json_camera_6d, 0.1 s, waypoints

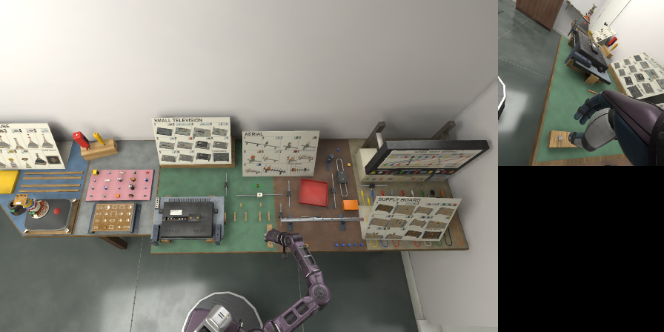R 112 387 1607, -2 44 90, -88 -43 20, 20, tips 12 23 104, 20 55 105, 5 56 105, -8 34 56, -18 33 50. Base. Camera 2472, 1 -43 -90
{"arm": {"position": [0.112, 0.387, 1.607], "rotation": [-0.477, 0.784, -0.397, -0.879, -0.434, 0.199], "gripper": 0.020, "thumb": [0.012, 0.023, 0.104], "index": [0.020, 0.055, 0.105], "middle": [0.005, 0.056, 0.105], "ring": [-0.008, 0.034, 0.056], "little": [-0.018, 0.033, 0.050]}, "base": [0.000, 0.000, 0.000]}

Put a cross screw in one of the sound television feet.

{"arm": {"position": [0.117, 0.391, 1.617], "rotation": [-0.482, 0.784, -0.391, -0.876, -0.438, 0.202], "gripper": 0.020, "thumb": [0.012, 0.023, 0.104], "index": [0.020, 0.056, 0.105], "middle": [0.005, 0.056, 0.105], "ring": [-0.008, 0.034, 0.056], "little": [-0.017, 0.033, 0.050]}, "base": [0.000, 0.000, 0.000]}
